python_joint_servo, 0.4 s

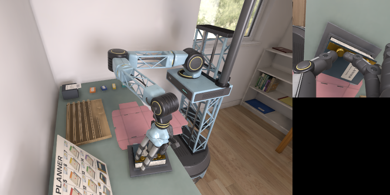R joints 7 86 89 113 -88 87 92, 486 439 87, 3 2 -100, 97 23 3, 12, tips 0 -21 175, 30 106 171, 0 14 177, -30 94 176. Torso joints 508. Base. Camera 728 865 717, -31 -78 -55, -94 35 3
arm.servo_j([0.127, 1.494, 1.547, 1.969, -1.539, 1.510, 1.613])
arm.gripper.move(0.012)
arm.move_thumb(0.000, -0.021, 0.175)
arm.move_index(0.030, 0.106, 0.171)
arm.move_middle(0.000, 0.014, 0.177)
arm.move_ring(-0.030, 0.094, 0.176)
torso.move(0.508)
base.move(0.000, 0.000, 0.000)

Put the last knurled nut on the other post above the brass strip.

arm.servo_j([0.111, 1.486, 1.540, 1.959, -1.524, 1.524, 2.278])
arm.gripper.move(0.000)
arm.move_thumb(0.000, -0.013, 0.173)
arm.move_index(0.030, 0.108, 0.171)
arm.move_middle(0.000, 0.003, 0.173)
arm.move_ring(-0.030, 0.095, 0.176)
torso.move(0.507)
